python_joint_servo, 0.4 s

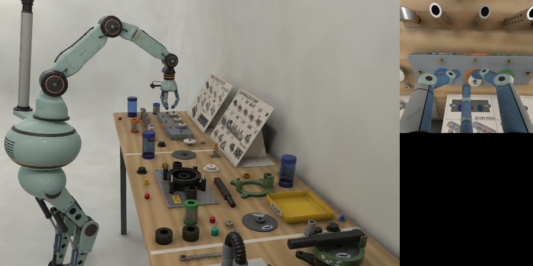R joints 19 34 83 3 56 -53, 530 -181 135, 0 1 -100, 85 53 1, 27, tips 0 -21 146, 18 10 145, -19 11 146. Torso joints 289. Base. Camera -811 -1753 641, 68 67 -30, 71 -70 5
arm.servo_j([0.331, 0.589, 1.454, 0.061, 0.983, -0.924])
arm.gripper.move(0.027)
arm.move_thumb(0.000, -0.021, 0.146)
arm.move_index(0.018, 0.010, 0.145)
arm.move_middle(-0.019, 0.011, 0.146)
torso.move(0.289)
base.move(0.000, 0.000, 0.000)

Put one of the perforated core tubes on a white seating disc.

arm.servo_j([0.385, 0.355, 1.813, 0.064, 0.870, -1.006])
arm.gripper.move(0.030)
arm.move_thumb(0.000, -0.023, 0.147)
arm.move_index(0.020, 0.011, 0.146)
arm.move_middle(-0.020, 0.011, 0.147)
